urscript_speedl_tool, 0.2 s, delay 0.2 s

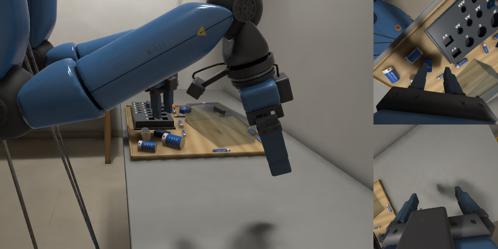R 152 183 446, 41 91 8, -7 12 -99, 94. L -56 260 874, 6 99 16, 60 -16 78, 41. Base. Camera 1121, 2 32 95, 100 -7 0

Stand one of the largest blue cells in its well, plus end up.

speedl(in_tool([0.000, 0.000, 0.000, 0.00, 0.00, 0.00]), a=5) # right
rq_move(0) # right
speedl(in_tool([-0.112, -0.091, 0.023, 0.25, -0.81, -0.42]), a=5) # left
rq_move(144) # left
set_base([0.000, 0.000, 0.00])
